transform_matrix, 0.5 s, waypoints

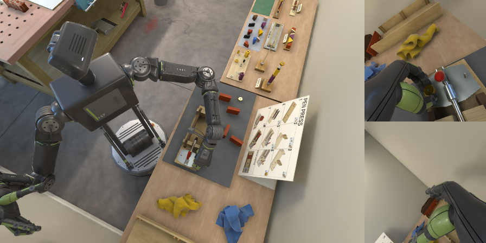R 375 -319 423, 47 88 -9, 88 -47 5, 96, tips 15 -12 123, 21 106 124, 4 106 125, -13 107 122, -28 104 102. L 501 215 49, -11 -8 -99, -58 81 0, 18, tips 24 -30 124, 23 -66 125, 5 -60 124, -10 -41 58, -22 -40 52. Base. Camera 632 49 1030, -33 22 -92, 59 81 -2
right matrix: 0.000 0.880 0.474 0.375 0.102 -0.472 0.876 -0.319 0.995 0.048 -0.089 0.423; gripper: 0.096; thumb: 0.015 -0.012 0.123; index: 0.021 0.106 0.124; middle: 0.004 0.106 0.125; ring: -0.013 0.107 0.122; little: -0.028 0.104 0.102
left matrix: -0.806 -0.581 -0.111 0.501 -0.575 0.814 -0.085 0.215 0.140 -0.005 -0.990 0.049; gripper: 0.018; thumb: 0.024 -0.030 0.124; index: 0.023 -0.066 0.125; middle: 0.005 -0.060 0.124; ring: -0.010 -0.041 0.058; little: -0.022 -0.040 0.052
base: 0.000 0.000 0.000

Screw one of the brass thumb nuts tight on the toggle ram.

right matrix: -0.001 0.880 0.474 0.375 0.101 -0.472 0.876 -0.319 0.995 0.049 -0.089 0.423
left matrix: -0.804 -0.582 -0.118 0.502 -0.577 0.813 -0.080 0.215 0.143 0.004 -0.990 0.058; gripper: 0.022; thumb: 0.023 -0.029 0.124; index: 0.023 -0.067 0.125; middle: 0.005 -0.063 0.124; ring: -0.010 -0.041 0.057; little: -0.022 -0.040 0.053
